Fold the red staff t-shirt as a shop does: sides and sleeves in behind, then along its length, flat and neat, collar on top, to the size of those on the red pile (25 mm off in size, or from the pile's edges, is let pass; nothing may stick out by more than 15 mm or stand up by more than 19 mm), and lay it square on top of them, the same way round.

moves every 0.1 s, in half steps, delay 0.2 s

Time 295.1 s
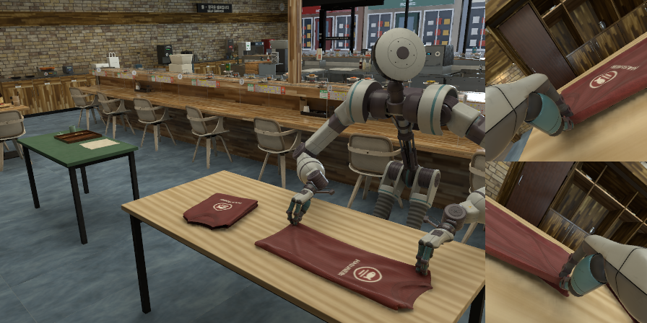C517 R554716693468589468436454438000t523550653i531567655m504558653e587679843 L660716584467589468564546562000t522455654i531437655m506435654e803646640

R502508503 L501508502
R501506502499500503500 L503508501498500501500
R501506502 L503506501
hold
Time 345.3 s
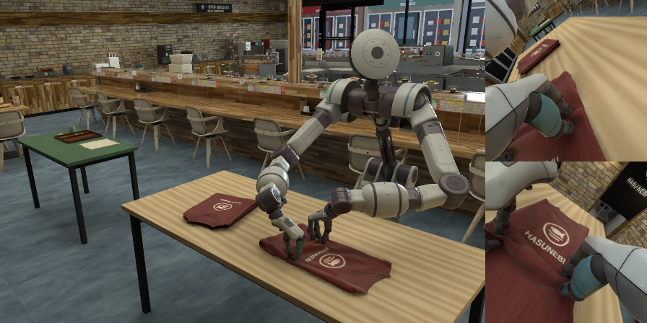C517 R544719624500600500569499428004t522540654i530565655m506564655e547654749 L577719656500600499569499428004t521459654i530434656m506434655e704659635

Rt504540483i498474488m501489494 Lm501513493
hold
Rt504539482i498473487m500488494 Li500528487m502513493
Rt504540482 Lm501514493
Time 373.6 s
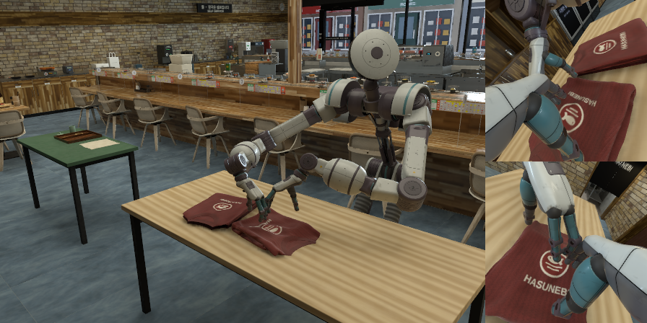C517 R508702693504599511554507416090t521503653i530612655m506613655e524649812 L538696691494599491599507513118t521512652i532372654m503375654e669667647

R495500508 L513500491m496492499
R490500511i502497501 L520498494m496494499
R489500512 L528494499
R488500508i501499500 L535490506i499496499
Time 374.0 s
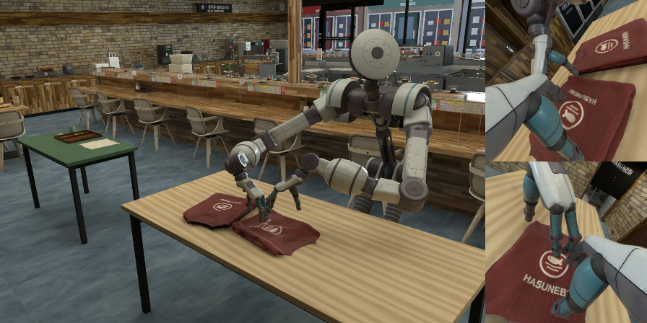C517 R507702693504599509556506417089t521503653i531611655m506613655e524649813 L541696690495600493599506516119t521514651i530375655m502369654e671668647

R488500503i499502500 L542492509500494500500m503502501e526500493
R488500503i498503499 L546496508499492503500m505503501
R489500505 L548498507500488507500m504503501
R492500505 L548500507499484510500i500499500
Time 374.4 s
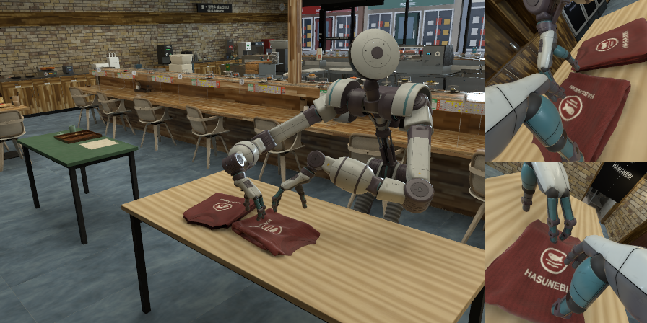C517 R504702695504600508557504418089t521503653i530612655m506613655e524649813 L551694692494600493597507521119t521514651i530371654m505368654e677668646

R493500504i500501500 L547500505499482510500
R495500503 L545502504499484510500
R497500502498498501500 L546502501498484511500
R500500500497496502500 L543502500499482513500
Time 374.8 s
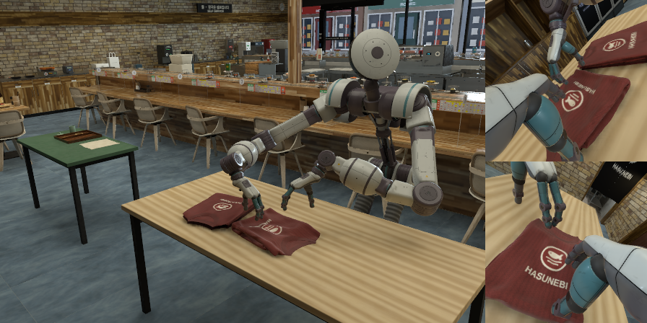C517 R503702696504600508557504418090t521503653i530613655m506613655e524649814 L559694693488599492594515532119t521514651i529372654m505369654e688673647

R503500501496496501500 L543502500499482513500e545518511
R504500502496496501500 L543504500498482511500e544516509
R504500502496496501500 L540504500498484511500
R507498503496496501500 L539506498498484511500
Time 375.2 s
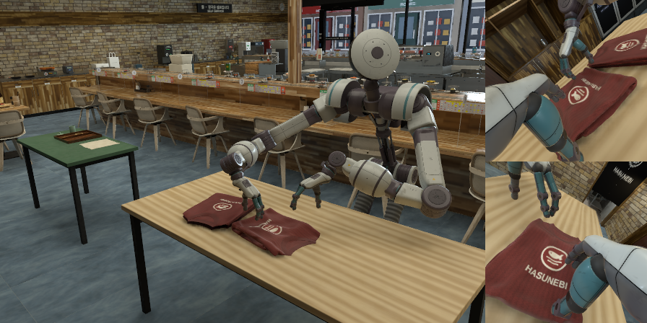C517 R503702696503600505559503420090t521503653i530613655m506613655e524650815 L568695692479597488587524544119t521514651i529372654m505369654e698678650

R509500503496498501500 L539506498498484511500
R509500503497498502500 L538506497495484510500
R510500505497496502500 L538508497493484512500
R512500504496496501500 L537510498490484511500
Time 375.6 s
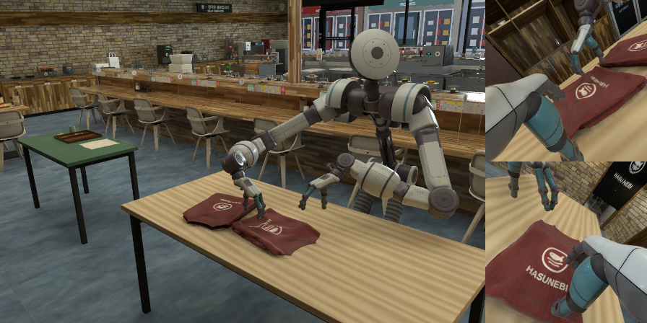C517 R505702696501600502561501421090t521503653i530613655m506613655e525650817 L577696692473595484579532553119t521514651i529372654m505369654e708681654

R515500505496496501500 L538514497488486510500e538512518
R517500504496496501500 L536516496486486512500e540508517
R519500504496496501500 L536518493489486512500e541510519
R519500504496498501500 L536520496489486512500e540512522
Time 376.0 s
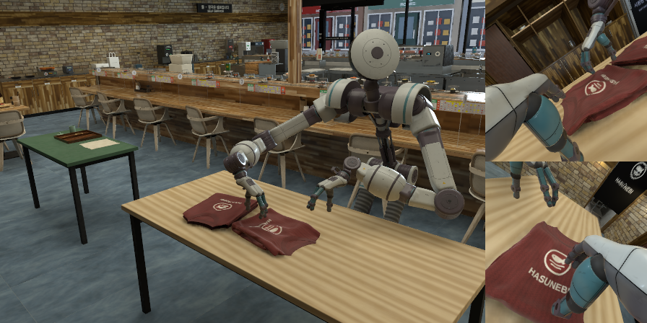C517 R508702697501600499564499423090t521503653i530613655m506613655e525651820 L584698690467590473569543558119t521514651i529372654m505369654e717684658

R520500506496498501500 L534520494489488509500
R518498505496496501500 L529518493489488509500
R517502504 L524518494491490508500
R516500502498498501500 L518514495493492507500
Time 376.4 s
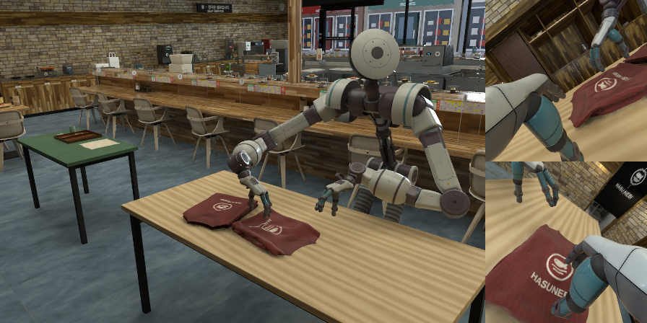C517 R512701698500600495565497424090t521503653i530613655m506613655e526652823 L591702689462585463560553561119t521514651i529372654m505369654e725686662

R511500502498498501500 L514512496496494505500
R508500502 L509510496497494502500
R506500501 L506506498497496502500
hold
